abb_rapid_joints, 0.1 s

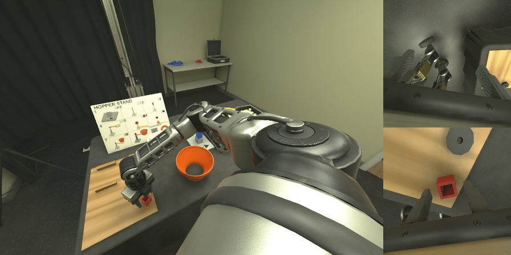R joints 68 35 -105 95 -113 66 59, 402 -147 48, 0 0 -100, 14 -99 0, 57. L joints 93 77 -86 135 96 -95 107, 303 274 306, 0 0 -100, 75 -66 0, 110. Torso joints 470. Base. Camera 92 -69 616, 48 -63 -61, -80 -61 0
T_ROB_R: MoveAbsJ [67.9,35.1,-104.6,95.0,-112.6,65.5,59.1], vmax, fine, tool0;
T_ROB_R: g_MoveTo 56.8;
T_ROB_L: MoveAbsJ [93.1,77.1,-85.8,135.3,95.5,-94.6,107.4], vmax, fine, tool0;
T_ROB_L: g_MoveTo 110.0;
Set_torso [470.0];
Set_base [0.0,0.0,0.0];

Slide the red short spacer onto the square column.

T_ROB_R: MoveAbsJ [65.7,33.9,-105.1,92.0,-114.0,63.4,58.6], vmax, fine, tool0;
